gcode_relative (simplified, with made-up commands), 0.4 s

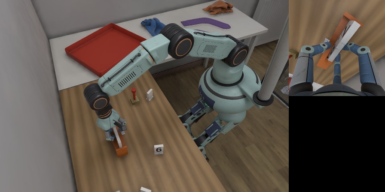R 593 89 83, -11 1 -99, 99 -1 -11, 30, tips 0 -26 146, 18 12 145, -17 12 145. Base. Camera 635 603 879, -23 -62 -75, -92 38 -3

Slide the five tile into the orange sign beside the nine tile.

G91 G1 X-0.1 Y0.1 Z16.5 A0.0 B0.0 C0.0 S36.3
M100 (index) 1.5 -0.2 1.1
M100 (middle) -1.2 -0.2 0.8
